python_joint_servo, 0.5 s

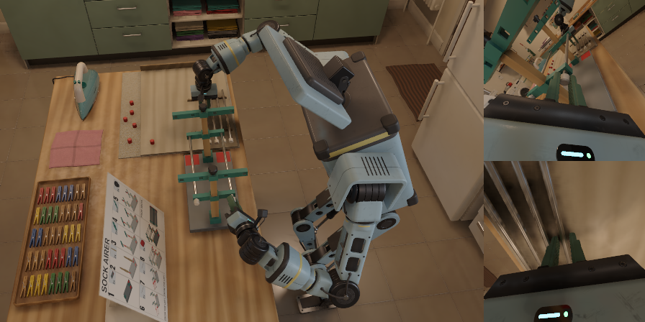R joints 116 70 -111 88 -89 69 -74, 485 -495 22, 0 1 -100, 100 3 0, 21. L joints 32 31 -8 120 -78 63 -110, 430 120 160, 20 -97 -11, -58 -2 -82, 17. Torso joints 420. Base. Camera 532 995 1384, -9 -65 -76, -99 12 2
right.servo_j([2.018, 1.217, -1.935, 1.528, -1.546, 1.209, -1.291])
right.gripper.move(0.021)
left.servo_j([0.555, 0.546, -0.140, 2.088, -1.356, 1.092, -1.925])
left.gripper.move(0.017)
torso.move(0.420)
base.move(0.000, 0.000, 0.000)

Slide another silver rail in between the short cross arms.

left.servo_j([0.565, 0.533, -0.163, 2.097, -1.384, 1.076, -1.906])
left.gripper.move(0.000)
